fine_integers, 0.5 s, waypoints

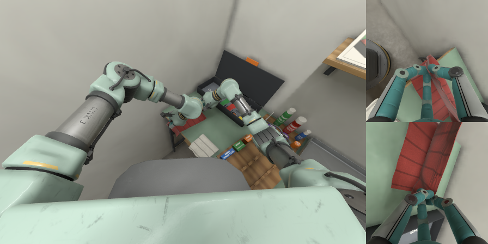R 608 -134 886, 26 47 -84, 85 30 43, 12, tips 0 9 142, -16 12 139, -4 -13 143. L 506 39 879, 28 43 -86, 75 46 48, 0, tips 0 10 144, 3 -4 142, -7 -4 143. Base. Head -3 56. Camera 98 -5 1491, 55 -3 -83, -5 -100 0
60844,-13395,88573,-16171,-25113,-8657,1165,0,858,14192,-1559,1167,13854,-433,-1271,14290,50597,3867,87904,13753,26401,8247,0,0,1046,14425,324,-397,14207,-707,-390,14307,0,0,0,-534,9790

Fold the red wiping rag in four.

59430,-13911,85893,-16518,-25071,-9276,4310,0,2517,12774,-2734,-1535,11814,2838,-1582,11699,49595,3832,85439,13615,26089,8891,2003,0,-1083,13026,-1848,1053,12142,1779,1003,12226,-9,-4,-2,-527,9790
